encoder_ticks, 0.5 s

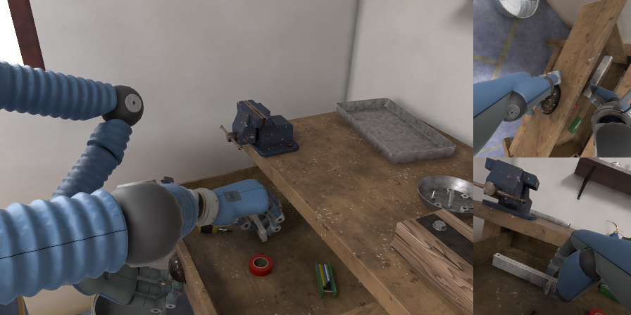R joints 79 -22 54 62 -163 -59 130, 709 370 45, 39 29 -87, 90 8 43, 13, tips 27 53 198, 37 93 199, 7 91 198, -22 89 194. L joints 67 31 38 133 -21 107 103, 473 197 81, 96 -27 10, -19 -35 92, 0, tips 106 -152 127, 41 -129 168, 8 -136 177, -24 -126 169. Torso joints 274. Camera 447 -559 798, 19 85 -50, 98 -22 -1
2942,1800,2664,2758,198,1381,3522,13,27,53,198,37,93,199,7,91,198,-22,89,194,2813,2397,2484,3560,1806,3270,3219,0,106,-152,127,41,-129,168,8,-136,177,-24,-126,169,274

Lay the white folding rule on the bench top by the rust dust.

3072,1937,2728,2973,277,1386,3486,0,28,72,192,37,83,196,7,89,197,-22,87,193,2807,2396,2493,3564,1816,3272,3223,0,106,-152,127,40,-127,166,8,-135,177,-24,-126,168,275
